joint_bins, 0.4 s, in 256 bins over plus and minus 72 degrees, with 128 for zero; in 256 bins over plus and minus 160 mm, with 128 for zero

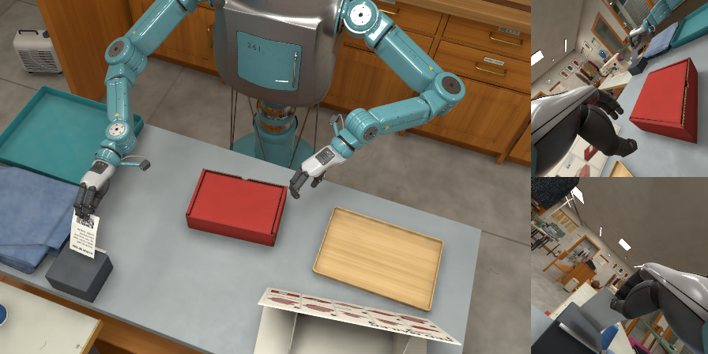R joints 66 32 -60 67 -21 -31 83, 780 -264 176, 74 -3 -67, 67 -3 74, 0, tips 15 44 123, 18 53 124, 4 53 124. L joints 57 65 -50 118 65 -48 14, 521 224 171, 21 -15 -97, -78 57 -26, 52, tips 15 -13 124, 22 -81 125, 5 -80 125. Torso joints 282. Base. Camera 1305 332 1337, -55 -15 -82, -31 95 3

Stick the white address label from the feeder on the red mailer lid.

127 129 127 134 129 124 128 0 128 128 128 128 130 129 128 128 128 131 123 127 121 136 125 123 123 128 125 128 128 131 128 128 131 128 128 128 128 128
